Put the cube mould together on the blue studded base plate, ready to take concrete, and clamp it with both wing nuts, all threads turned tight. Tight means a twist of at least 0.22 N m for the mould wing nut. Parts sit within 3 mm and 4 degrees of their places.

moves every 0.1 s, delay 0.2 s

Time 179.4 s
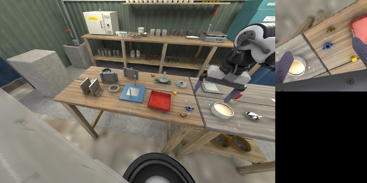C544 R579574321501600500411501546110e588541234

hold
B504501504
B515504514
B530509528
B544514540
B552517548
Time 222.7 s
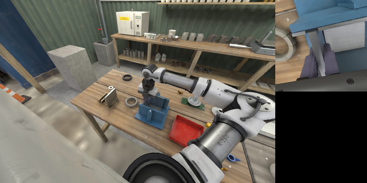C544 R514619350500600500590500455012e582558291

hold
hold
hold
hold
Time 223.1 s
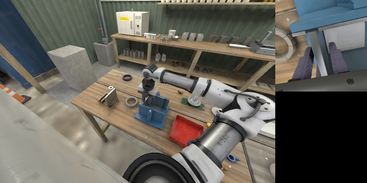C544 R514619351500600500590500455033e582559291

hold
R500489500
R500477500
R500466500e499489497
R499461500500500500507e496486499
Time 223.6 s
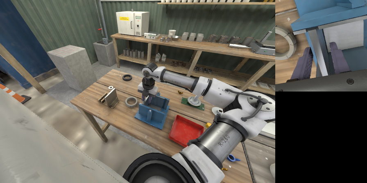C544 R514615350500600500590500456033e582556290

R491462503
R480468506
R466482510
R457496513
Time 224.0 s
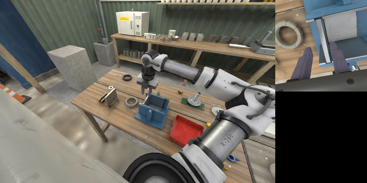C544 R511600351500600500590500456033e580551291

R452504514
R451505514
R451505514
R451506514
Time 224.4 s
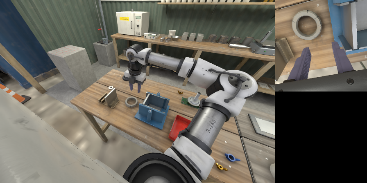C544 R490599357500600500590500456040e565547307

R451506514
R452506514
R454505514e461506524
R458505512
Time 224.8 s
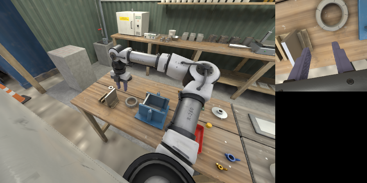C544 R471601363500600500590500456040e552546317

R470504509
R482502505
R490501503
R494501502
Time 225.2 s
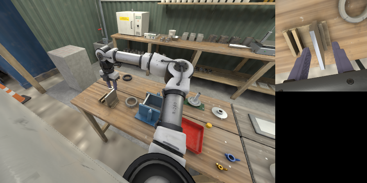C544 R455603367500600500590500456040e536549326

hold
R499500500
hold
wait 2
R498507496
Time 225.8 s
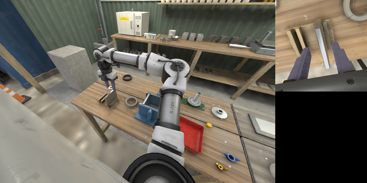C544 R453603368500600500590500456040e534549326

R495514492
R495519492
R497521494
R499522496
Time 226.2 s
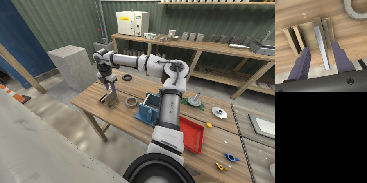C544 R452607366500600500590500456040e534550327

R499522498
R499519500
R500515500
R500508500
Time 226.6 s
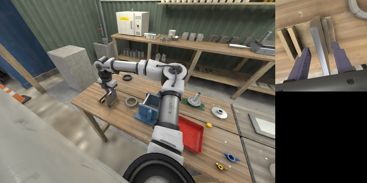C544 R451617364500600500590500456040e534555328

hold
hold
R500500500500499500460
hold
hold
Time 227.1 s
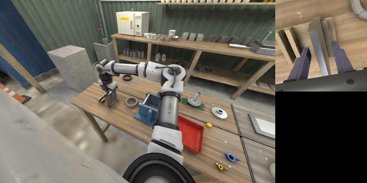C544 R451619365500600500590500456040e535556328

hold
hold
hold
R500500500
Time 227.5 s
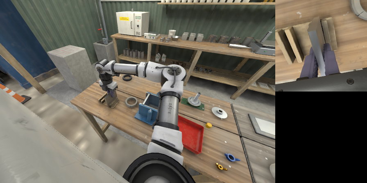C544 R451619365500600500590500456012e535556328

R500500500500500500500
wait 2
R500488500
R500476500
R500461501
R500451500
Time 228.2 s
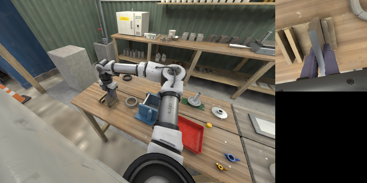C544 R451619364500600500590500456012e534555328

R500449501
R501452500
R506455499
R514459498
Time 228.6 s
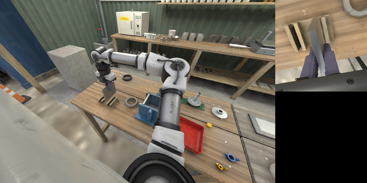C544 R451601364500600500590500456012e534547325

R530471495e523492487
R544484492500501500500
R552494490
R552497490
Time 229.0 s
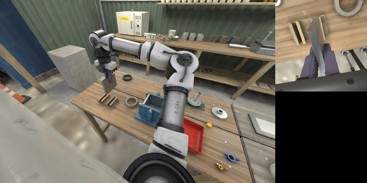C544 R461584363500600500590500456012e542540319

R552498490
R552498490
R553499490
R552498490
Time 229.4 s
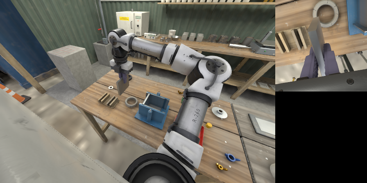C544 R483584359500600500590500456012e560541308

R552498490
R552498490e531512469
R552499489e529513468
R551498490
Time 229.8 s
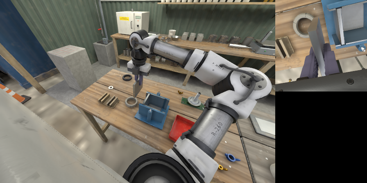C544 R506585355500600500590500456012e575545294

R549498491
R546497491
R534498493
R520497496
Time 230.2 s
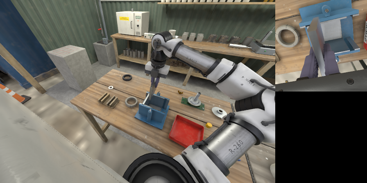C544 R525585351500600500590500456012e582548284

R510497498
R506497499
hold
R502497499
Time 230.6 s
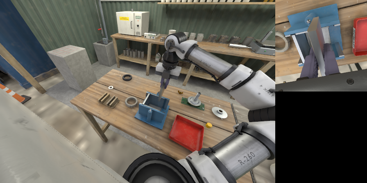C544 R536585349500600500590500456012e586550277

hold
hold
hold
R501500490
